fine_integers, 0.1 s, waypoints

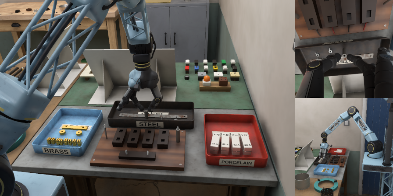R 698 -206 66, 0 0 -100, 11 99 0, 17, tips 0 -21 175, 30 107 171, 0 19 177, -30 98 174. Camera -278 -450 686, 84 20 -50, 20 -98 -6
69776,-20610,6550,1676,31332,-25,1674,0,-2097,17496,3034,10671,17117,0,1907,17724,-3034,9813,17409

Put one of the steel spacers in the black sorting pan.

67632,-23977,10235,1701,31343,-2,2894,0,-2697,17596,3034,11471,16517,0,2456,17727,-3034,11493,16457
